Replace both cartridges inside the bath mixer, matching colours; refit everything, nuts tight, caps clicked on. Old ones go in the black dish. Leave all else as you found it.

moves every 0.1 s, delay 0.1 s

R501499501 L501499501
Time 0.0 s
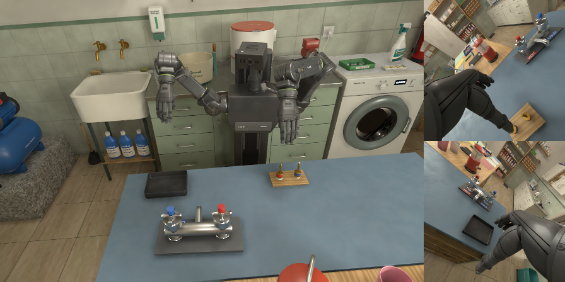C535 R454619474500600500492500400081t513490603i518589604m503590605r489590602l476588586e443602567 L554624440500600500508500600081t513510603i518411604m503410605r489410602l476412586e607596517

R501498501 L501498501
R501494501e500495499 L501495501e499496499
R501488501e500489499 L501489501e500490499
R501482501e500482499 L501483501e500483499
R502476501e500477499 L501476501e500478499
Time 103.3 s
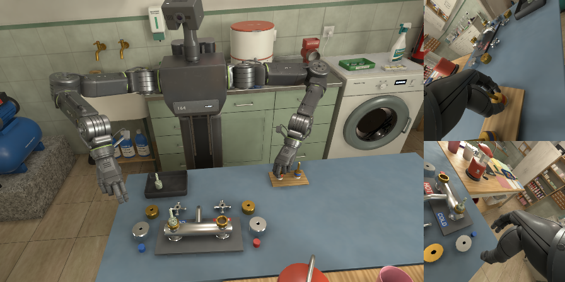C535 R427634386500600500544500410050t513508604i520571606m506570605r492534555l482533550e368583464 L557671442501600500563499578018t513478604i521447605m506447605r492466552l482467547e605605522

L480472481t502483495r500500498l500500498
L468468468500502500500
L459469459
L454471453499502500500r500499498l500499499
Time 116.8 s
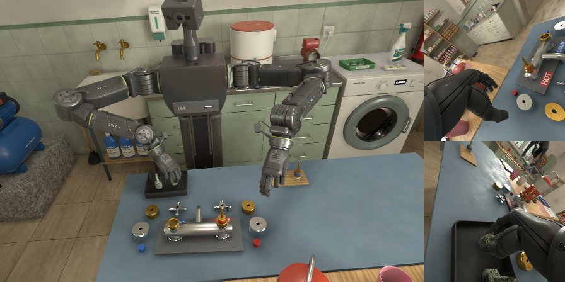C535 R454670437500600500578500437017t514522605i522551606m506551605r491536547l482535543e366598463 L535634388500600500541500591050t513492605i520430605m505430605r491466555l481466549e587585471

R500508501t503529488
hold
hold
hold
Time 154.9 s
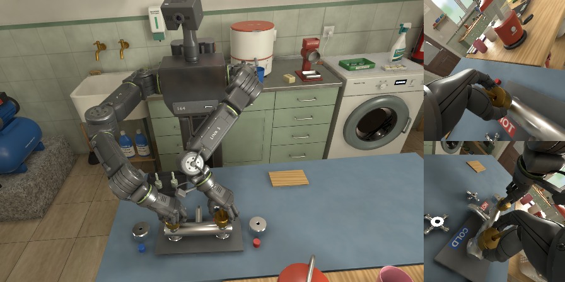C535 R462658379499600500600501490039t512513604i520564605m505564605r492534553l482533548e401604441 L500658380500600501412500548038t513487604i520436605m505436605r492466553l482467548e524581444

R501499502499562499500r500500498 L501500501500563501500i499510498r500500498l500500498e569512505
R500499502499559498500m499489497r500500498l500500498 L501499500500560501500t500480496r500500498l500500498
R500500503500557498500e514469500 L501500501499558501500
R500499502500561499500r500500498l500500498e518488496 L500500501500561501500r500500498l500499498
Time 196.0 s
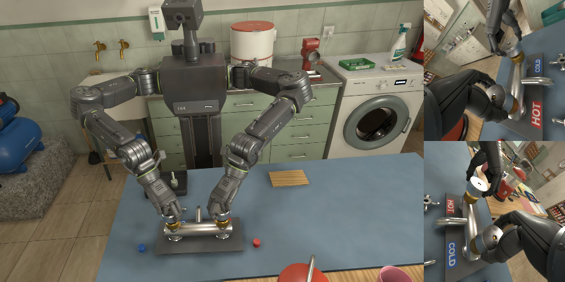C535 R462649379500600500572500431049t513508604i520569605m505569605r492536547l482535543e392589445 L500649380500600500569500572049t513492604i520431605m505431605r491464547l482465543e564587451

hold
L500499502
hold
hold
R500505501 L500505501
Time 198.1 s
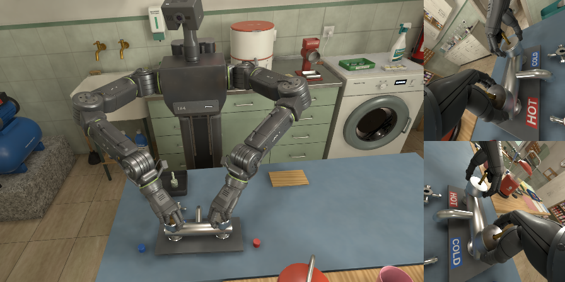C535 R462657379500600500572500431055t513505604i520573606m505572605r492536547l482535543e392593444 L500657380500600500569500572055t513495604i520428605m505428605r491464547l482465543e563592450

R500466506500493501500t500494500r500498505l501498503 L500467505500506500500l500501502
R499470518500486501500r500499504l500498505e490492506 L500473516500514500500r500501506l501502505
R499481532500479500500l500499504e483497509 L501485528500521500500l500500503
R499500547500474500500r500500502l500500503 L501505542500527500500l500500502
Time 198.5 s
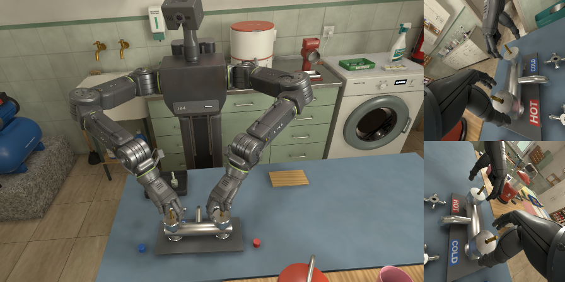C535 R462647383499600500580500440068t513499604i520579606m505579605r492535551l482533548e389590446 L500648384500600500577500563068t513501605i520421605m505421605r491466552l482467547e566589452

R499516555500472500500 L502520550500529500500r500500502l500500501
R498530554500471500500r500500502l501500501 L502532552500530500500l500500501
R498538548501471500500 L502536548500529500500l500500501e515525508
R499540536501471500500r500500502l500500501e494530502 L501535538501529500500r500500501l501500501
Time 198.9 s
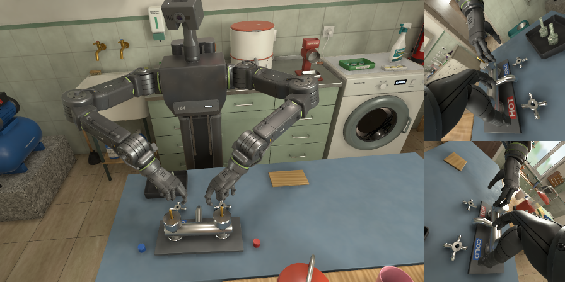C535 R461655400499600499595500469068t513499604i520579606m505579605r492535553l482533549e381596450 L500656400500600499594500534068t513501604i520421605m505421605r491466554l481466548e574596457

R499537525501471500500e502528498 L500531528501528500500
R500528514500476500500 L500524518501524501500
R500520508500482500500r500499501 L500518511500518501500l500500501
R500510503500490499500 L500510506500511500500r500501501
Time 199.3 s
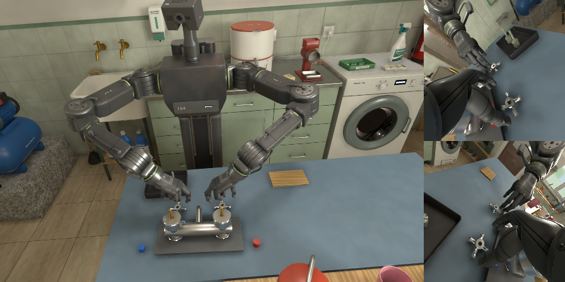C535 R461665406500600499600500498068t513499604i520579606m505579605r492534555l482533550e382604450 L500665407500600500600500506068t513501604i520421605m505421605r491466555l482467549e574603457

R500504502 L500504503500505500500
hold
hold
Ll500501500
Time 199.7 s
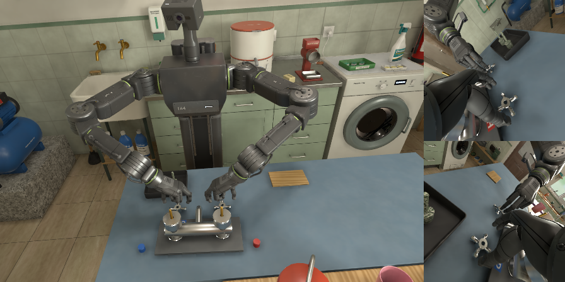C535 R461666406500600500600500502068t513499604i520579606m505579605r492533556l482533550e382605450 L500666407500600500600500502068t513501604i520421605m505421605r491467556l482467550e574604456

hold
Li500499500m500501500
Lt500502500i498496500m500511498
Lt499505500i495493500m499531486
Lt500508499i494492499m500539467
Lt500507499i495495499m501528463
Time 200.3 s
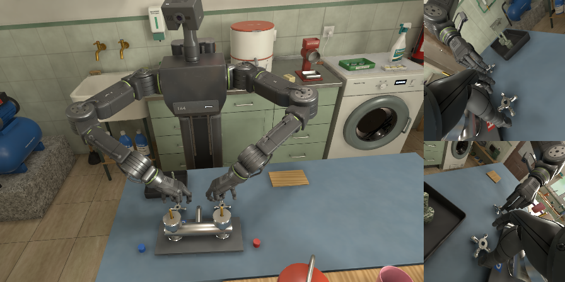C535 R461666406500600500600500502068t513499604i520579606m505579605r492533556l482533550e382605450 L500666407500600500600500502062t512507604i516413605m504452590r491467556l482468550e574604456

Lm501511474
hold
Lm500501496
hold
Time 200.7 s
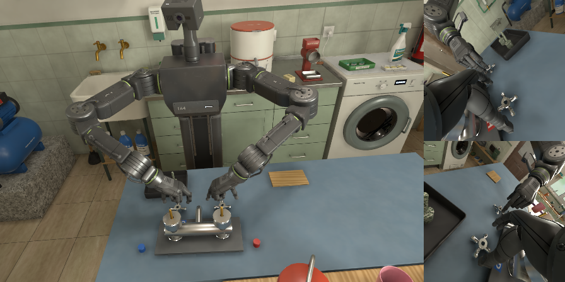C535 R461666406500600500600500502068t513499604i520579606m505579605r492533556l482533550e382605450 L500666407500600500600500502061t513511603i513411604m505463564r491467556l482468550e574604456

hold
Lm500500499
Rt500498500i498502500m499492499
Rt500495500i496506500m499473489
Rt500492499i494508498m499461470
Rt500493499i495506498m500469465
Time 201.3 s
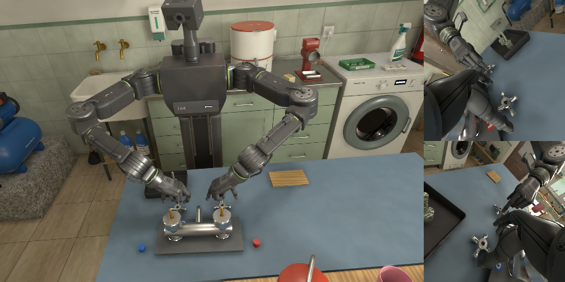C535 R461666406500600500600500502063t513494604i516586605m504551592r492533556l482533550e382605450 L500666407500600500600500502061t513511603i513411604m505464562r491467556l482468550e574604456

Rm501486474
Rm501496486
Rm501499493
hold
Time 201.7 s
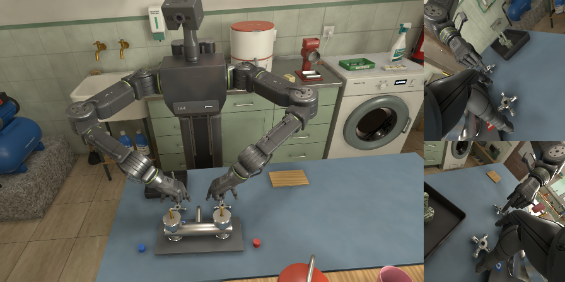C535 R461666406500600500600500502059t513490603i513586605m505537564r492533556l482533550e382605450 L500666407500600500600500502061t513511603i513411604m505464562r491467556l482468550e574604456

Rm500500498
R500501501t500503501i499496500 L500501501t500491501i500508501
R500507501500500501500t500504501i499495500 L500507501t500492502i500508502
R500514501 L500514501t500496501i500504501
R500522501t500506501i500501499 L499522501t500498500i500502500
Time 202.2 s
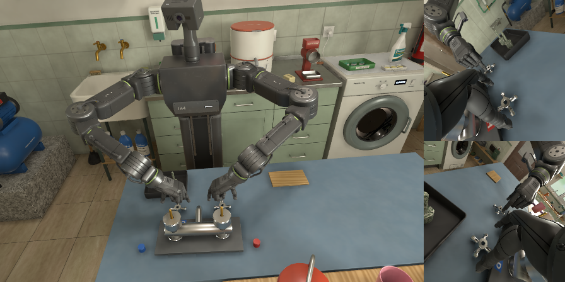C535 R461668406500600500600500502053t513493604i512579607m505537562r492533556l482533550e382606449 L500667407500600500600500502050t513504605i513418605m505464562r491467556l482468550e574605456

R500525501t500506500 L499525501t500492501i500508501m500500499r500499499
R500521501t500504500i500503498 L499521502t500498500i500502500m500499500
R500513501t500501500i500504499 L500514501t500496500i500504500m500499500
R500506501i500507498 Lt500502499i500497499m500500501
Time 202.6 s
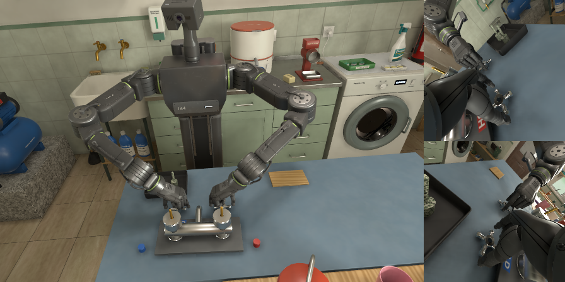C535 R461675406500600500600500502046t513499605i512577607m505537562r492533556l482533550e383609449 L500674407500600500600500502044t513499605i513423606m505463562r491466555l482468550e573609456

Ri500503499 Lr500500501
Rt500501500i500502499
Ri500501499
Ri500503499
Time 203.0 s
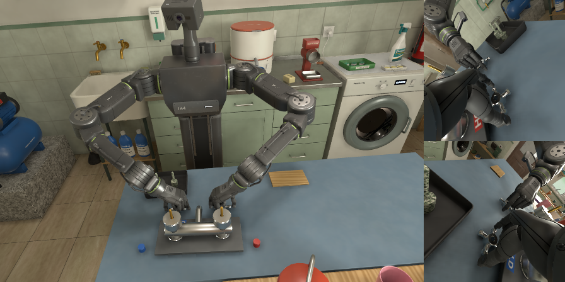C535 R461676406500600500600500502045t513499605i513577607m505537562r492533556l482533550e384610449 L500676407500600500600500502047t513501604i513420605m505463563r491466556l482468550e572610456

Ri500503498
Rt500499500i500505499
Rt500504500i500503499m500500499r500500499l500500499 L500500502t500494500i500507500
R500500501t500501500i500506499m499500500r499500500l501500500
R500501501t500504500i500501499m500500501 L500501501t500494500i500506500
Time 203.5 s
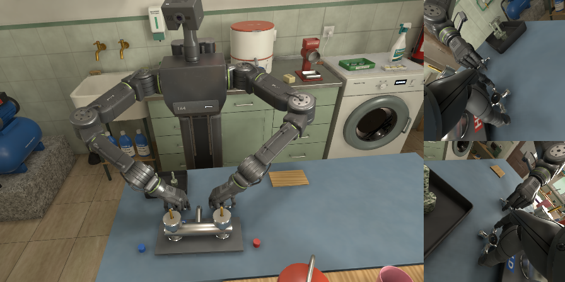C535 R461676406500600500600500502045t513501605i513581606m505537562r492533555l482533550e384610449 L500676407500600500600500502040t513497604i513426605m505463563r491466556l482468550e573610456

Rt500503500i500499499m500500501 L500501501t500498500i500506500
Lt500496501m500500499r500500499
Rt500503500i500497500 Lt500490500i500511500m500500497r500500498l501499499
Ri500495500 Lt501483499i501516499r500500497l501499498
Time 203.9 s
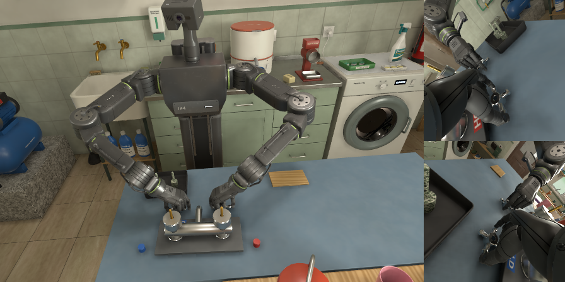C535 R461677406500600500600500502042t513504605i513579605m505537563r491533556l482533550e384611449 L500677407500600500600500502038t513496604i513428605m505463562r491466555l482467550e572610456

Rt500503500 Lt501483499m500500497
Ri500496500 Lt501483499i501516499m500500497r500500498l501500498
Rt500501500i500498500 Lr500500498l500500498
R500498501t500507500i500492500m500500498r500501499l500500499 L500499501m500500497r500500498
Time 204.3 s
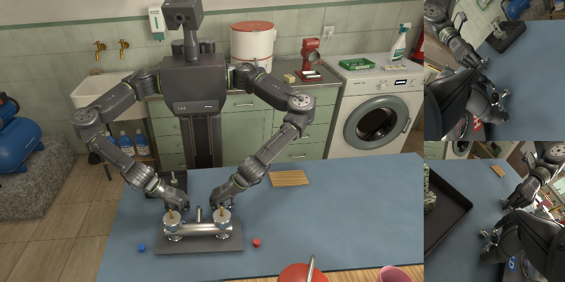C535 R461677406500600500600500502039t513505605i513575605m505537563r491533556l482533550e384611449 L500677407500600500600500502037t513495604i513428605m505463558r492466552l483467547e572610456

R500492501t501513500i501487500m500500497r501500497l500500498 L500493501
R500483501t501515499i501485500e501490498 L500483500i501517499m500500498r500500498l500500498
R500467498t501516499i501485500m500500497l501500498e500482498 L500466497m500500498r500500498
R501452494i501485499r500500498l501500498e500476498 L500451493
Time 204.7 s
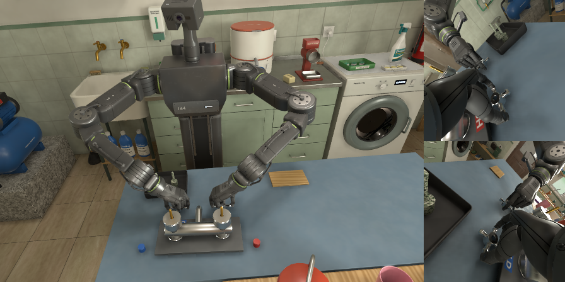C535 R461672406499600500600501502036t513507605i513574606m505537559r492533553l482533548e383608449 L500672407500600500600500502037t513495604i513428605m505463555r492466550l482467545e573607456

R501441486i501484499m500500497r500500498e504475495 L500441486m500500498r500499498l500499498
R501437478r500500498l500500498e510477493 L499438478
R502438468e519479489 L499439468
R502443461m500500498r500500498l500500498e527480486 L498444461
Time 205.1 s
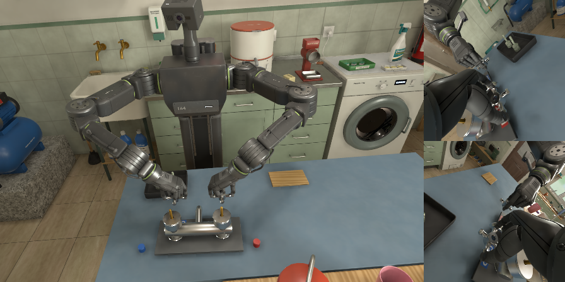C535 R461655401500600500600500502037t513506605i513574606m505537557r492533551l483533546e384601448 L500655402500600500600500502037t513495604i513428605m505463553r492465548l482466543e572601455

R502453457e535483483 L499453457500500499500t500483499m500499499r500499499l500499500
R502463456 L498462456
R502476461m500500498r499501498l500501499 L499476462
R502488468 L498488469
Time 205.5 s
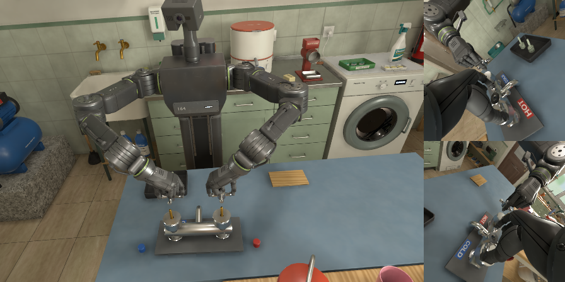C535 R462639385500600500600500502037t513506605i513574606m505537555r492534549l482533544e397595442 L500639385500600500600500502038t512495604i513428605m505462552r492464547l481465543e559595448

R502500480 L499500480
R501506490m500501499r500501499l500501499 L499505490
L500505497
L501503501
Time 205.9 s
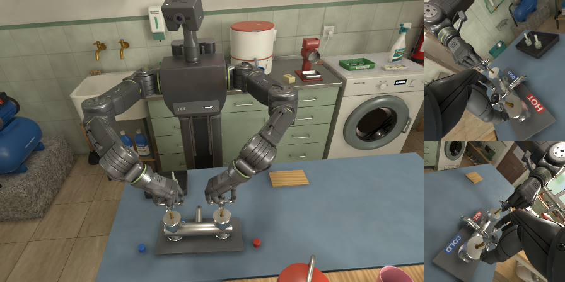C535 R463640379500600500600500502037t513506605i513574606m505538553r492535547l482535543e403596440 L500640380500600500600500502038t512495604i513428605m505462552r492464547l481465543e553596445

R500500502
hold
hold
hold
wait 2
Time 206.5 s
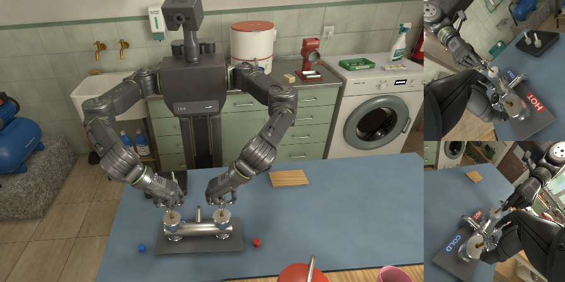C535 R463640379500600500600500502037t513506605i513574606m505538553r492535547l482535543e403596440 L500640380500600500600500502038t512495604i513428605m505462552r492464547l481465543e553597445

L500499503
hold
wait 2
R498502501 L499502502
R497504501 L499505502
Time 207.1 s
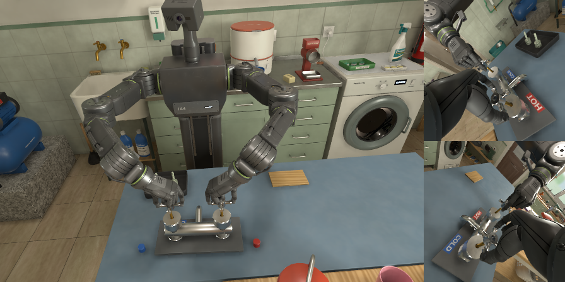C535 R463640379500600500600500502037t513506605i513574606m505538553r492535547l482535543e403596440 L500640380500600500600500502038t512495604i513428605m505462552r492464547l481465543e553597446

R497506501 L499507502e496503498
R499507502 L500507502e497502499
R500507502 L500506502e497502499
R500506502 L500504502e496503498
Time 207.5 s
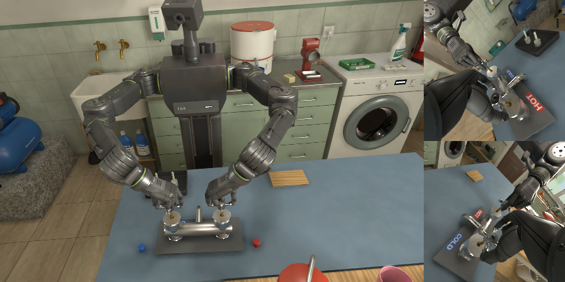C535 R462642379500600500600500502037t513506605i513574606m505538553r492535547l482535543e402597440 L499642380500600500600500502038t512495604i513428605m505462552r492464547l481465543e553597446

L500502502e496502498
hold
hold
hold
